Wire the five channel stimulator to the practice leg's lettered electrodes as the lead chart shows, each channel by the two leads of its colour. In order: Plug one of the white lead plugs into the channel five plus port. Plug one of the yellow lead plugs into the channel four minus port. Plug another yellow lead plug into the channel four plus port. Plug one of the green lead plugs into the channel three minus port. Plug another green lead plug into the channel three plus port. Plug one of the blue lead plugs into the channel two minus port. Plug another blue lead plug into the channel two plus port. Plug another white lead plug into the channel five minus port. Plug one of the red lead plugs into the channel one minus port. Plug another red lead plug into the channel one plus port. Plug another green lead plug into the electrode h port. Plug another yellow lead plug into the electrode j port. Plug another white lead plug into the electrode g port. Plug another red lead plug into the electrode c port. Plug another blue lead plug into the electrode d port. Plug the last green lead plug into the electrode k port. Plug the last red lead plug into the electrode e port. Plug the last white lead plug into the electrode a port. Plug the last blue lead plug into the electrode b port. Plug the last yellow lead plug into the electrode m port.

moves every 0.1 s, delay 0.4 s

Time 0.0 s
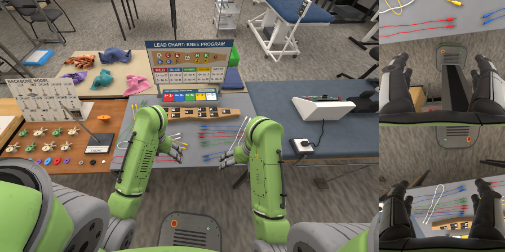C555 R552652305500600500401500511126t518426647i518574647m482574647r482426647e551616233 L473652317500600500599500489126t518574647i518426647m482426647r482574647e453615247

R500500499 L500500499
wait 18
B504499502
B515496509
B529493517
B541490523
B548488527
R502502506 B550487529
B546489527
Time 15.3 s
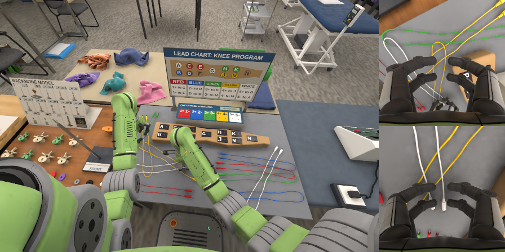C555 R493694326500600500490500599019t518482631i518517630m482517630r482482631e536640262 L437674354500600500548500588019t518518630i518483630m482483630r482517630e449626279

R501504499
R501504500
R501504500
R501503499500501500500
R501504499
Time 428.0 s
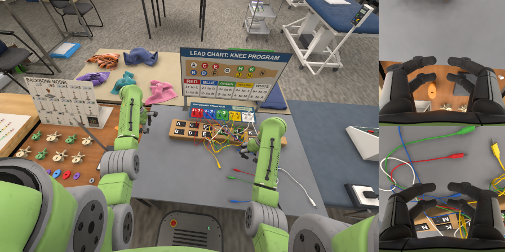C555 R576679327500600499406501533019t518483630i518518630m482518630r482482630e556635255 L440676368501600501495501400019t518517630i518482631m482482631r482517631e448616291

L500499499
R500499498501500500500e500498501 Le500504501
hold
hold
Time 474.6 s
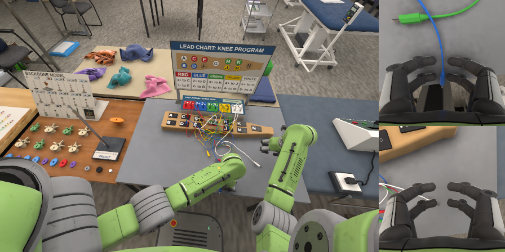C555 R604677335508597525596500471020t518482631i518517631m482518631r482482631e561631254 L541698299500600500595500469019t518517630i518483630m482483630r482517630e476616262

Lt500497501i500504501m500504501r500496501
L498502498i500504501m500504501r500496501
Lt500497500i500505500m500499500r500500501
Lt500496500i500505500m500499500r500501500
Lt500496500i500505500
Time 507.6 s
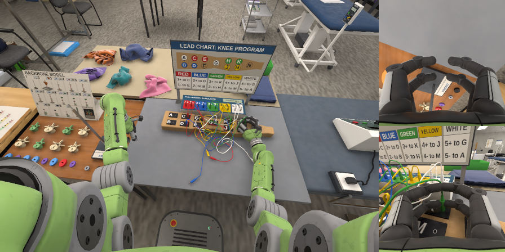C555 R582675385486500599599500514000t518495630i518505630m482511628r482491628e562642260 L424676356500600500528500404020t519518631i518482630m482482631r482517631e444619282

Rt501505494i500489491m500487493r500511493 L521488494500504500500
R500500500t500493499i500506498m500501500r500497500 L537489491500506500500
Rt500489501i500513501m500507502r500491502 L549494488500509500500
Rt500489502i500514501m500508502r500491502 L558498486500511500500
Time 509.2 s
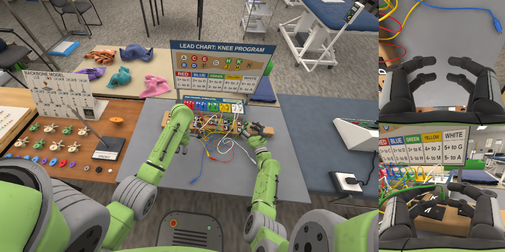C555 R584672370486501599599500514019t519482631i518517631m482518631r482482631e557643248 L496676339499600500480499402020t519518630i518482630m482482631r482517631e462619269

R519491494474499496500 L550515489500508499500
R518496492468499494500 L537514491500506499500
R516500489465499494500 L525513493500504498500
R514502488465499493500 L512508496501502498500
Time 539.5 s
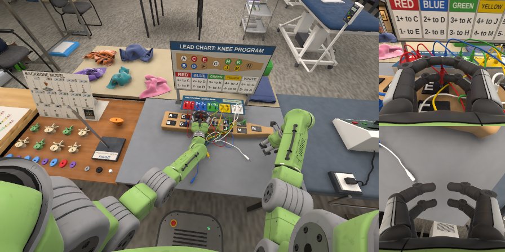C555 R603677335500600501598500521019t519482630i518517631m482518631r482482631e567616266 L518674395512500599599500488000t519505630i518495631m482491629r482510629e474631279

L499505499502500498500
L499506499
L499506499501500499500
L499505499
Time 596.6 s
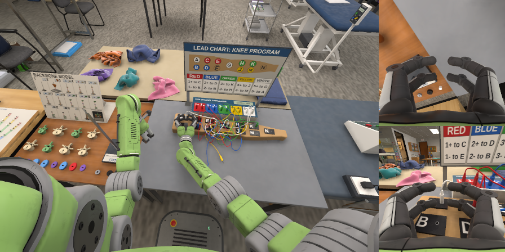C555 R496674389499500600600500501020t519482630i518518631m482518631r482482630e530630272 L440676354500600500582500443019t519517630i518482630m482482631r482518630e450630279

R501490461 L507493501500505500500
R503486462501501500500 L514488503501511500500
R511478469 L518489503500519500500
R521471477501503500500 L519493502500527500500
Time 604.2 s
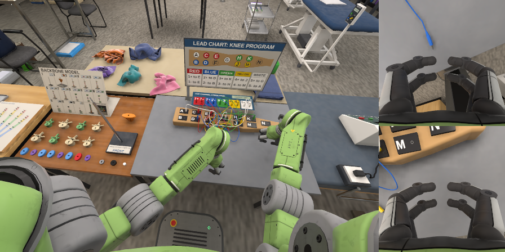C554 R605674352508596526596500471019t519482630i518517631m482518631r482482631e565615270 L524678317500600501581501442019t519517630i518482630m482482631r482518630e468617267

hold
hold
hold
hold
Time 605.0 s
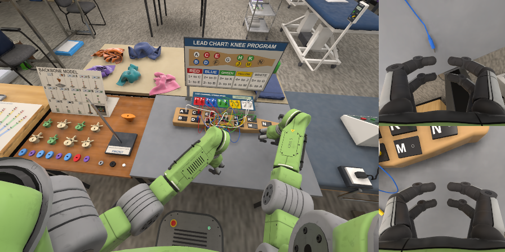C555 R605676350508597525596500471019t519482630i518517631m482518631r482482631e565615266 L524679315500600500581500442019t519517630i518482630m482482631r482518630e468617263

L500515526501485499500
L500515523501487499500
L499509513
L499503504501497500500
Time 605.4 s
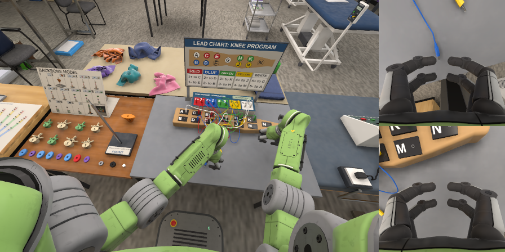C555 R605676350508597525596500471019t519482630i518517631m482518631r482482631e565614265 L524682322500600499589500455019t519517630i518482630m482482631r482518630e471618267

L499499499
hold
L499501499
L499509499
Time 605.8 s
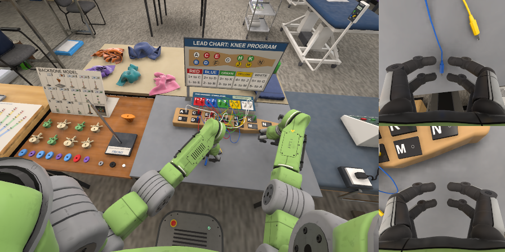C555 R605676349508597525596500471019t519482630i518517631m482518631r482482631e565614265 L525688331500600499596500471019t519517630i518482630m482482631r482518630e474620273

L499517498
L499518498
L499515499500499499500
L500511499
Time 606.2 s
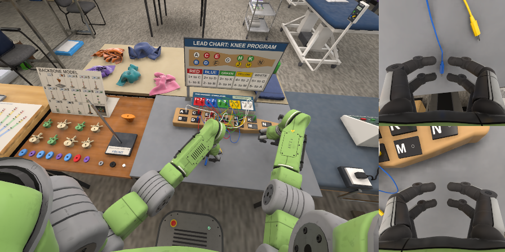C555 R605676350508597525596500471019t519482630i518517631m482518631r482482631e565614265 L525688331500600500596500472019t519517630i518482630m482482631r482518630e474620273

L499508499
L499505499
L499504500
Le501497502
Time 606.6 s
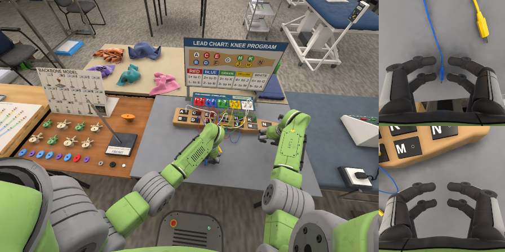C555 R605676349508597525596500471019t519482630i518517631m482518631r482482631e565614265 L525695331500600500596500472019t519517630i518482630m482482631r482518630e474623273

hold
hold
Li500500501m500499501r500500501
hold
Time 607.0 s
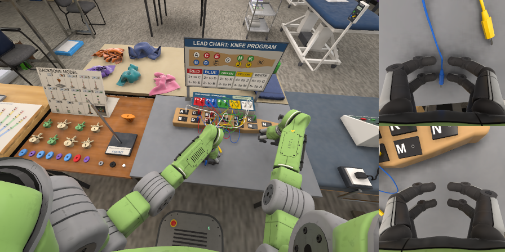C555 R605676350508597525596500471019t519482630i518517631m482518631r482482631e565614265 L525698331500600500596500473019t519517630i518483630m482483630r482518630e475624273

Lt500501501
Li500499501
hold
L498502499t500498501i500502501m500502501r500498501
L498502498t500495500i500505500m500504500r500495500
L498503497m500505500
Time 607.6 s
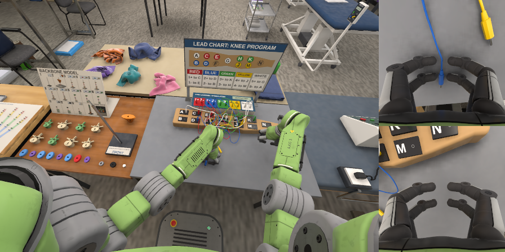C555 R605677350508597525596500471019t519482630i518517631m482518631r482482631e565615265 L525699331501600500596499473019t519517630i518483630m482483630r482517630e475624274

Lt500496500i500505500m500505500r500495500
Lt500497500i500505500m500505500r500495500
Lm500501500
Lt500497500i500505500m500499500r500501500
Lt500497500i500505500
Lt500496500
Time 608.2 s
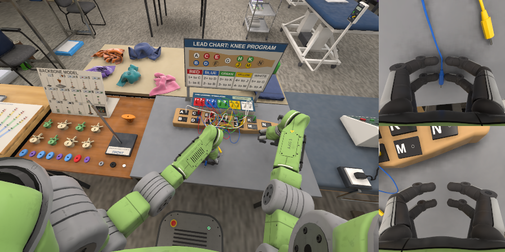C555 R605677350508597525596500471019t519482630i518517631m482518631r482482631e565615265 L525699331501600500596499473009t519512630i518487630m482487630r482513630e474624273

Li500504501
Lt500496500i500505500
Lt500496500
Lt500497498i500505497m500505498r500495498
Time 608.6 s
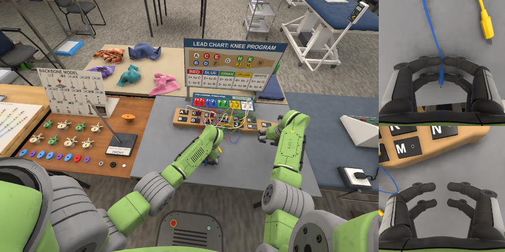C555 R605677350508597525596500471019t519482630i518517631m482518631r482482631e565615265 L525699331501600500596499473000t519509630i518493630m482487630r482512630e474624273

L498503498t500490493i500516489m500516491r500484491
Lt500484486i500525479m500525482r500475482
Lt500482485i500527477m500526480r500474480
Lt500483487i500525479m500525481r500475481
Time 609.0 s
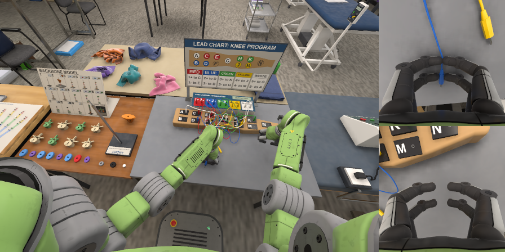C555 R605677350508597525596500471019t519482630i518517631m482518631r482482631e565615265 L525699331501600500596499473000t519507631i518494631m482487630r482513630e474624273

Lm500525482
hold
hold
L498498499
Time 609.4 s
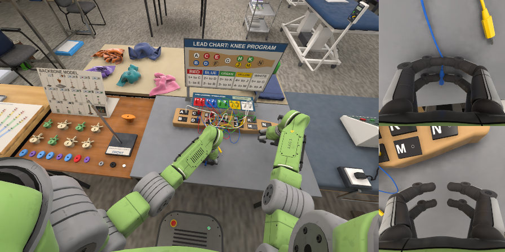C555 R605677350508597525596500471019t519482630i518517631m482518631r482482631e565615265 L525699331501600500596499473000t519505629i518497629m482490628r482510628e474624273

L498493499
L499484499
L499476500
L497468504500499500500
L494464510502497502500
L489461520509494506500
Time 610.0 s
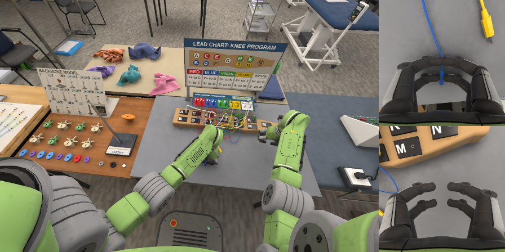C555 R605677349508597525596500471019t519482630i518517631m482518631r482482631e565614265 L524697330500600500596500473000t519505629i518496629m482490629r482510629e474624273

L485462529518491509500
L483469532527489511500
L483476532532489511500
L483482531535491508500
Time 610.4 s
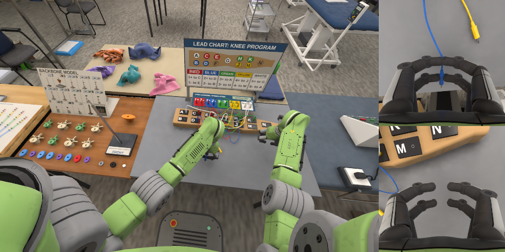C555 R605677350508597525596500471019t519482630i518517631m482518631r482482631e565615265 L523684334499600503597502476000t519505629i518496629m482490629r482510629e474620273

L482485532537493505500
L482488532538495501500
L482491532539497499500
L481493533539499496500i500526478
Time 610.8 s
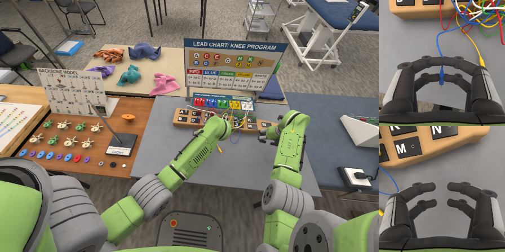C555 R605677350508597525596500471019t519482630i518517631m482518631r482482631e565614265 L516671349482590539598521495000t519505629i518496629m482490628r482510629e473619269

L480494536539502495500
L477496541539505494500
L476499545537508493500
L476505545528510495500
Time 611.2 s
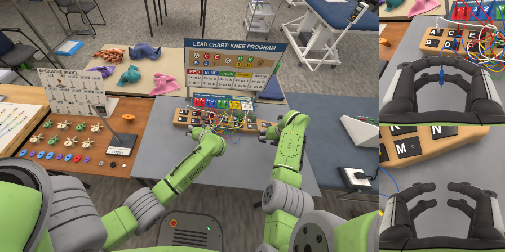C555 R605677350508597525596500471019t519482630i518517631m482518631r482482631e565615265 L508666364477558578597520514000t519506630i518496630m482490628r482510629e467627262

L479511541519510497500
L484517529510507499500r500474481
L490519517504504500500t499482486
L495512507
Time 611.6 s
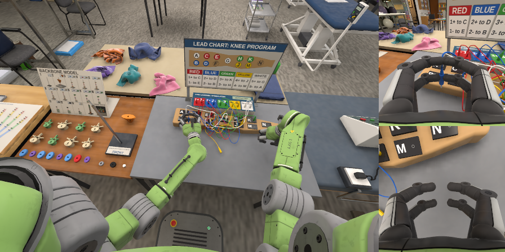C555 R605677350508597525596500471019t519482630i518517631m482518631r482482631e565615265 L499663383486513598599503513000t519506630i518496630m482490628r482510629e462637260

L498505501
Li500527477
hold
hold
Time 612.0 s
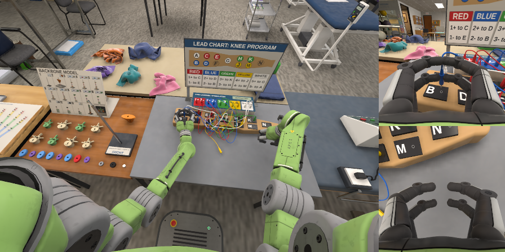C555 R605677349508597525596500471019t519482630i518517631m482518631r482482631e565615265 L493669394494500600600500506000t519506630i518496630m482490629r482510629e463642266

hold
L500501499m500526481
L501502499
L501503499
L500503499
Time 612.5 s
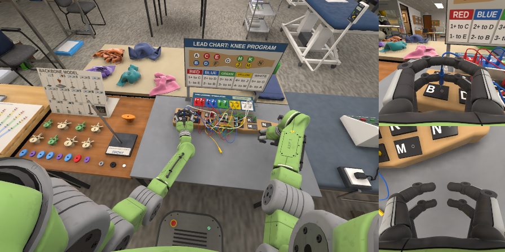C555 R605677350508597525596500471019t519482630i518517631m482518631r482482631e565615265 L493670394495500600600500505000t519506630i518496630m482490629r482510629e463642267

L499505499
L499507499
L499508499
L499507499
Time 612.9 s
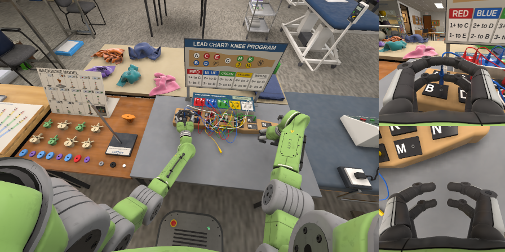C555 R605677350508597525596500471019t519482630i518517631m482518631r482482631e565615265 L494671394495500600600500505000t519506630i518496630m482490629r482510629e463642268

L499509498
L499511497
L499511498
L498512497
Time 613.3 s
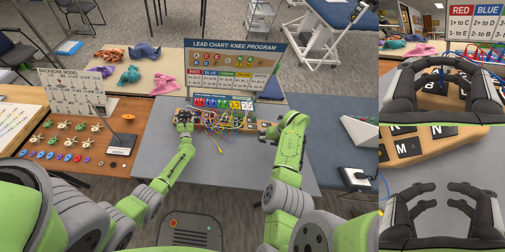C555 R605677350508597525596500471019t519482630i518517631m482518631r482482631e565615265 L494674394495500600600500505000t519506630i518496630m482490629r482510629e464642269

L498513497
L498514497499500500500
hold
L498510497
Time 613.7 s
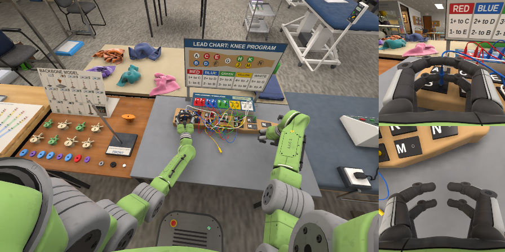C555 R605677350508596525596500471019t519482630i518517631m482518631r482482631e565615266 L494676395495499600600500505000t519506630i518496630m482490629r482510629e465643271

L499505498
L499501499
L499498500
L499497500
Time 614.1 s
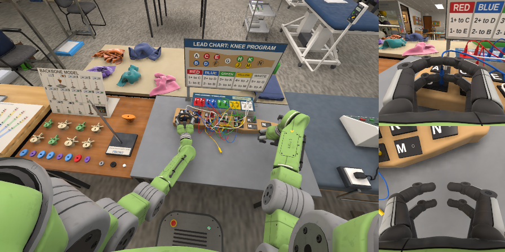C555 R605677350508596525596500471019t519482630i518517631m482518631r482482631e566615266 L494677395495499600600500505000t519506630i518496630m482490629r482510629e465643272

hold
hold
L500497500
hold
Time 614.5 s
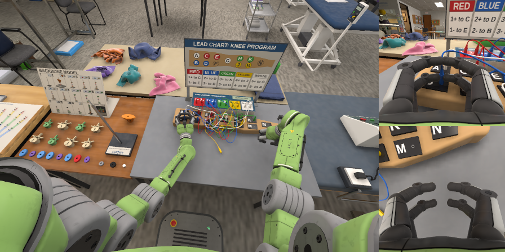C555 R605677350508597525596500471019t519482630i518517631m482518631r482482631e565614265 L494676394495501600600500505000t519506630i518496630m482490629r482510629e464642270

hold
R492492499500499500500 L499499500t500484487i500524480m500523483r500477483
R482486499499497500500 L499501500t500494494i500511491m500512492r500488492
R467488500496492500500 L499501500t500507500i500494499m500498500r500502500
R455495500494488500500 Lt500512501i500487500m500493501r500508501
R446502502493485500500 Lt500511501i500486501m500492502r500509502
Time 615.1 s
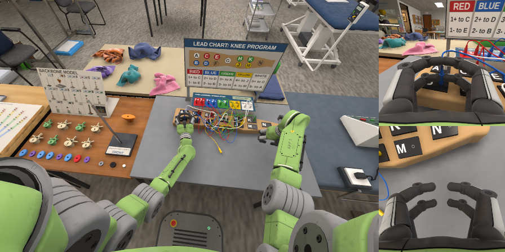C555 R605677349508597525596500471019t519482630i518517631m482518631r482482631e565614265 L494676394495500600600500505000t519506630i518496630m482490629r482510629e464643269

R442506501492483500500 Lt500506501i500490502m500492502r500508502
R441508501492483500500 L500500496t500501500i500497501m500497501r500503501
R441511501492483501500 L500499491r500499500
R441514500492483501500 L500497484m500501500r500499500
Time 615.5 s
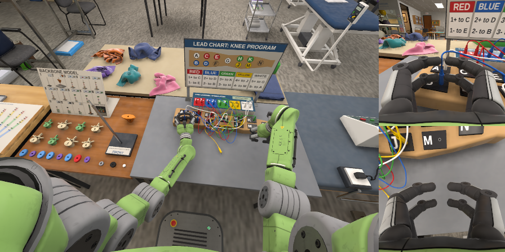C555 R590673350505598520599498484019t519482630i518517631m482518631r482482631e562613265 L494676394495500600600500505011t519515631i518488629m482486630r482514630e465643270

R443516500493483501500 L500494478
R449518500494486501500 L501492471
R457518500495489501500 L502491467
R470518500497493501500 L502490464
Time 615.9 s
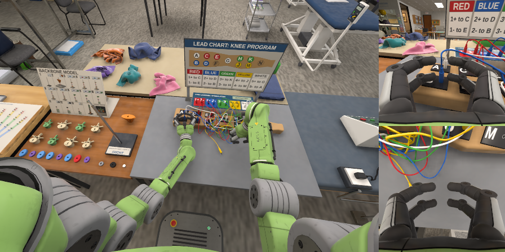C555 R565678350502600509600497509019t519482630i518517631m482518631r482482631e556612267 L494676392495500600600500505020t519518631i518482631m482481631r482518631e464643269

R481516500499496501500 L501488463
R491510500 L494483467500499501500
L486479472499496502500
L476483477493488504500
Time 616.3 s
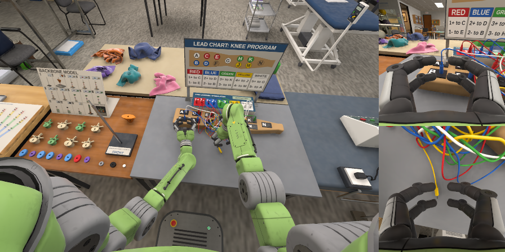C555 R545685350501600500596499528019t519482630i518517631m482518631r482482631e550613273 L495673380495501600600500505020t519518631i518482631m482482631r482518631e460644259

L468491482485480507500
L467499488476479508500
L471503492470482507500
L475503495466486504500
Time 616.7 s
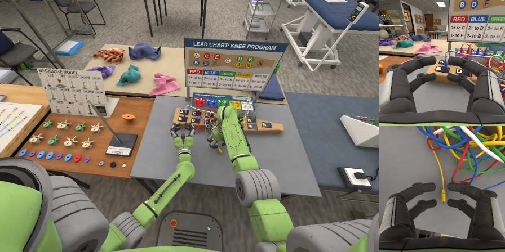C555 R542689351500600500595500530019t519482630i518517631m482518631r482482631e548615275 L491666367491503600600502509019t519518631i518482631m482482631r482518631e452643247

L476504496464489501500
L476505497463493497500
L476505498463496492500
L475506499465500487500
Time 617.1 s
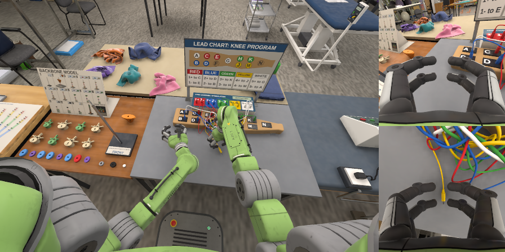C555 R542689351500600500595500530019t519482630i518517631m482518631r482482631e548615275 L477667362464534587593520531019t519518631i518482631m482482631r482518631e452637247

L474507499469503483500
L474508499475506481500
L476507499482508480500
L479508499490507483500
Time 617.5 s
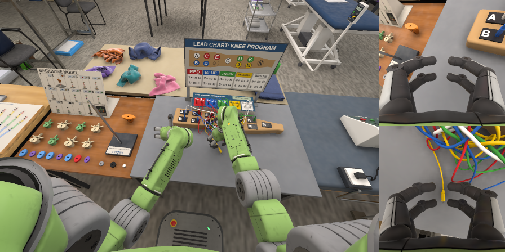C555 R542689351500600500595500530019t519482630i518517631m482518631r482482631e548615275 L467671360462575554592529525019t519518631i518483631m482482631r482518631e457630255

L483508500495505487500
L490505500498502493500
hold
L500500498500500500500
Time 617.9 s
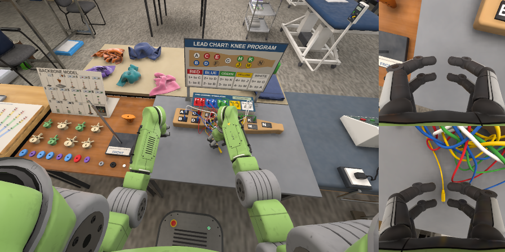C555 R542689350500600500595500530019t519482630i518517631m482518631r482482631e548615274 L457675359489595529599508509019t519518631i518482631m482482631r482518631e456625264

hold
L500500499
hold
R501499499
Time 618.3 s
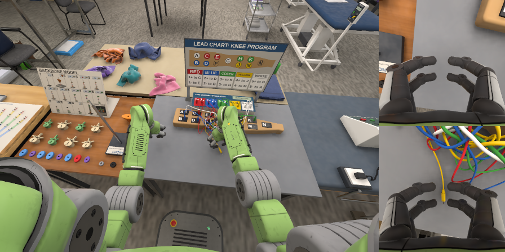C555 R542689350500600500595500530019t519482630i518517631m482518631r482482631e549615274 L454677359499597526600499506019t519518631i518482631m482482631r482518631e454625266

hold
R501500498
hold
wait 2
R502505495
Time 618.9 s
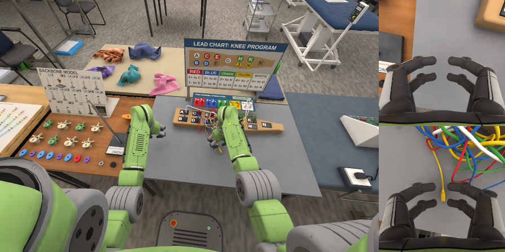C555 R542689350500600500595500530019t519482630i518517631m482518631r482482631e549615274 L454677359499597526600500506019t519518631i518482631m482482631r482518631e454625266

R505510490
R506513487
R505513488
R503513493
R501512497
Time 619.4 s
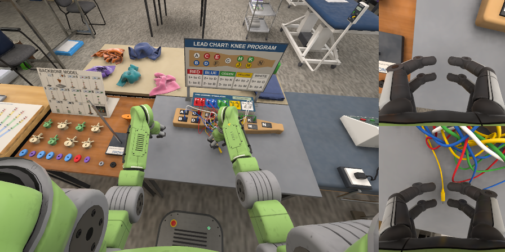C555 R542690350500600500595500530019t519482630i518517631m482518631r482482631e549615273 L454677359499597526600500506019t519518631i518482631m482482631r482518631e454625266

R499508503
R498505506
R497503507
R498501505
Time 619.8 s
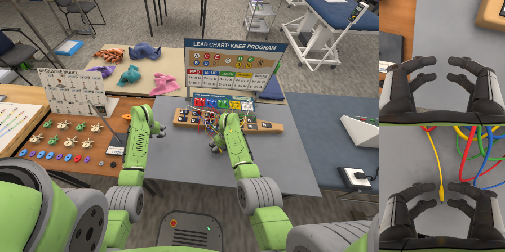C555 R544696346500600500595500530019t519482630i518517631m482518631r482482631e549618270 L454677359499597526600500506019t519518631i518482631m482482631r482518631e454625266

R499501503
R499502501
hold
R500502499
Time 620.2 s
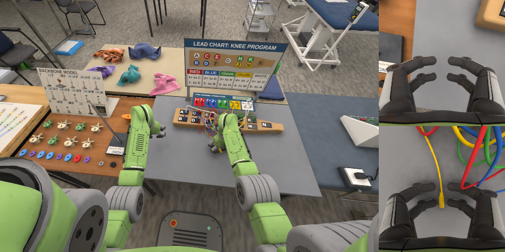C555 R544699348500600500595500530019t519482630i518517631m482518631r482482631e549619273 L454677359499597526600500506019t519518631i518482631m482482631r482518631e454625266

Ri500501500
Rt499500501r500500501
hold
Ri500501501
